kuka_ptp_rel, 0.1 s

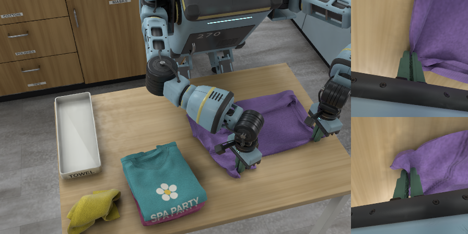R joints 120 14 -94 61 90 -84 -60, 639 -98 795, 1 1 -100, -95 -30 -1, 6. L joints 132 33 -113 86 -80 73 -36, 583 204 795, 0 -1 -100, -100 -8 0, 3. Torso joints 318. Base. Camera 1263 -479 1828, -64 17 -75, 24 97 1

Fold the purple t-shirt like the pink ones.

R: PTP_REL {A1 0.00, A2 0.27, A3 0.01, A4 0.58, A5 -0.06, A6 0.00, A7 0.31}
R: GRIP(7.2)
L: PTP_REL {A1 0.05, A2 0.08, A3 -0.01, A4 0.31, A5 -0.07, A6 -0.02, A7 0.23}
L: GRIP(0.0)
